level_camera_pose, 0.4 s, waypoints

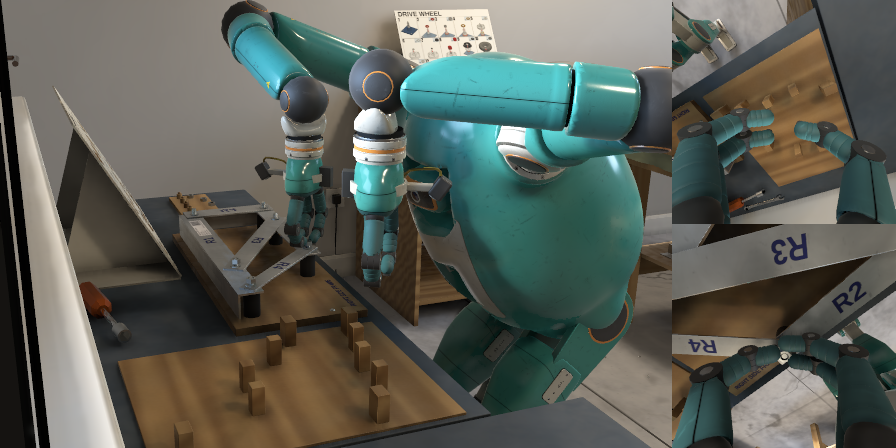R -47 445 1299, 0 100 -1, 31 1 95, 2, tips 0 -12 129, 12 3 129, -12 11 131. L 51 367 947, 0 100 1, -15 1 -99, 19, tips 0 19 129, 12 -18 131, -12 -17 130. Base. Camera 504, 0 30 95, 100 -1 0
R488611575500600499531501595002t500500500i500500500m500500500 L513592487500600501485501401019t500500500i500500500m500500500 B500500500

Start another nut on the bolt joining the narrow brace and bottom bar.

R489611576499600500591501540000t500505498m500494497 Lm500499500
